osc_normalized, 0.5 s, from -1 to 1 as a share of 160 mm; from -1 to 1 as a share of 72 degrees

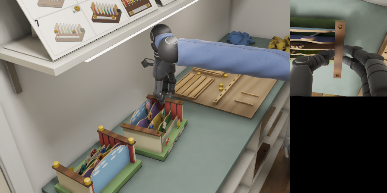R 745 -820 940, 0 -1 -100, -62 -79 1, 17, tips 0 -20 176, 15 19 177, -15 19 177. Base. Camera 970 212 1595, -12 -84 -52, -98 19 -7

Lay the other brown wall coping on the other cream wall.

[0.000, 0.000, 0.000, 0.000, 0.000, 0.000, 0.67, 0.000, -0.080, 0.024, 0.000, 0.070, 0.020, 0.000, 0.069, 0.019, 0.000, 0.000, 0.000]
